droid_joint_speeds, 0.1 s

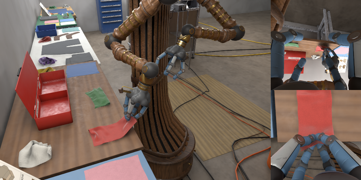R joints 0 -54 42 134 8 -95 -121, 5 -574 923, -29 -31 -90, -7 95 -31, 2, tips 0 -11 180, 11 -2 182, -2 11 182, -13 3 181. L joints 6 51 -115 136 37 -69 -29, 83 -223 1049, -27 -51 -82, 90 17 -41, 100, tips 0 60 179, 60 0 179, 0 -59 179, -60 0 179. Torso joints 532. Base. Camera 443 -1317 1599, -41 76 -51, 89 45 -3

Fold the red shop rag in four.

[0.16, -0.04, 0.41, 0.06, 0.61, 0.05, -0.36, 1.00, 0.000, 0.000, 0.000, 0.000, 0.000, 0.000, 0.000, 0.000, 0.000, 0.000, 0.000, 0.000, 0.00, 0.00, 0.01, 0.01, 0.01, -0.01, 0.01, 0.49, 0.000, 0.000, 0.000, 0.000, 0.000, 0.000, 0.000, 0.000, 0.000, 0.000, 0.000, 0.000, -0.008, 0.000, 0.000, 0.00]
